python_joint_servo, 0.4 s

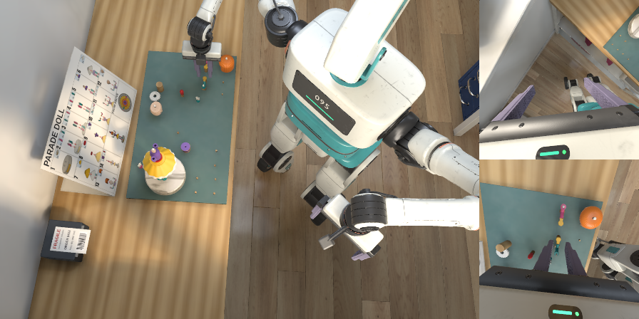R joints 77 120 -109 134 -107 64 154, 175 -459 81, 0 0 -100, -68 73 0, 31. L joints -18 133 41 113 -46 88 -136, 357 258 403, 0 0 -100, 0 -100 0, 128. Torso joints 389. Base. Camera 663 206 1436, -24 -23 -94, -73 69 2
right.servo_j([1.345, 2.087, -1.905, 2.337, -1.875, 1.119, 2.694])
right.gripper.move(0.031)
left.servo_j([-0.310, 2.327, 0.723, 1.965, -0.807, 1.531, -2.368])
left.gripper.move(0.128)
torso.move(0.389)
base.move(0.000, 0.000, 0.000)

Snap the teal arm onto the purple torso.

right.servo_j([1.339, 2.061, -1.930, 2.317, -1.894, 1.093, 2.700])
